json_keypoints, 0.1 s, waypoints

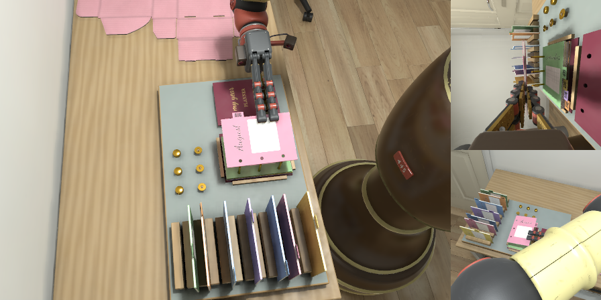R 455 -184 883, 17 97 -19, -4 -18 -98, 3. Base. Camera 670 167 1555, -14 -40 -91, -95 30 1
{"arm": {"points": [434.5, -299.6, 905.2, 455.7, -181.5, 894.2, 454.9, -185.7, 871.5]}, "base": [0.0, 0.0, 0.000]}

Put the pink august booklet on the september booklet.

{"arm": {"points": [434.5, -298.4, 901.3, 455.6, -180.6, 887.9, 454.9, -184.4, 868.3]}, "base": [0.6, -0.2, 0.000]}
